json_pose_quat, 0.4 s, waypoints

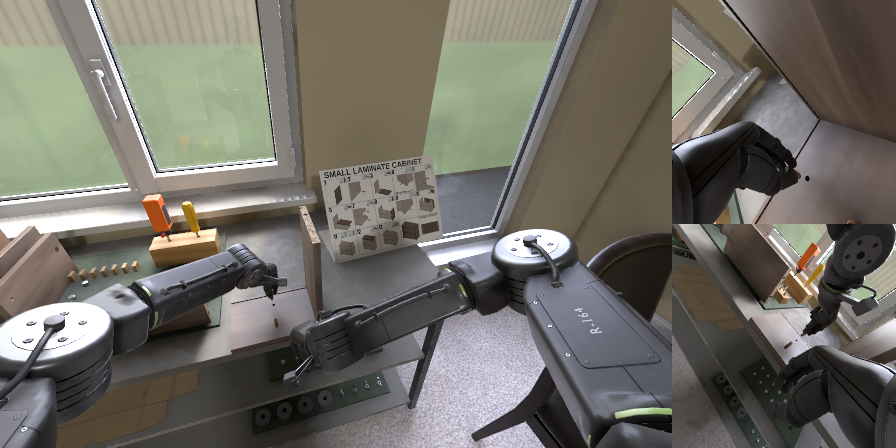R 472 -54 815, 0 0 -100, 95 30 0, 18, tips 12 24 104, 20 54 105, 5 55 105, -8 34 55, -18 33 50. L 680 -1 808, -1 1 -100, -94 33 1, 2, tips 13 -31 105, 20 -46 106, 6 -46 105, -8 -34 54, -18 -33 49. Base. Head -16 34. Camera 140 -25 1370, 80 -22 -56, -27 -96 0
{"right": {"position": [0.472, -0.054, 0.815], "rotation": [0.001, 0.592, 0.806, 0.001], "gripper": 0.018, "thumb": [0.012, 0.024, 0.104], "index": [0.020, 0.054, 0.105], "middle": [0.005, 0.055, 0.105], "ring": [-0.008, 0.034, 0.055], "little": [-0.018, 0.033, 0.050]}, "left": {"position": [0.680, -0.001, 0.808], "rotation": [0.002, 0.577, -0.817, -0.005], "gripper": 0.002, "thumb": [0.013, -0.031, 0.105], "index": [0.020, -0.046, 0.106], "middle": [0.006, -0.046, 0.105], "ring": [-0.008, -0.034, 0.054], "little": [-0.018, -0.033, 0.049]}, "base": [0.000, 0.000, 0.000], "head": [-0.274, 0.592]}

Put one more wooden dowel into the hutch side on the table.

{"right": {"rotation": [0.001, 0.592, 0.806, 0.000], "thumb": [0.012, 0.025, 0.104], "little": [-0.017, 0.033, 0.050]}, "left": {"position": [0.681, -0.003, 0.800], "rotation": [-0.001, 0.577, -0.817, -0.001], "gripper": 0.000, "thumb": [0.013, -0.033, 0.104], "index": [0.020, -0.044, 0.105], "middle": [0.005, -0.045, 0.105], "little": [-0.018, -0.033, 0.048]}}
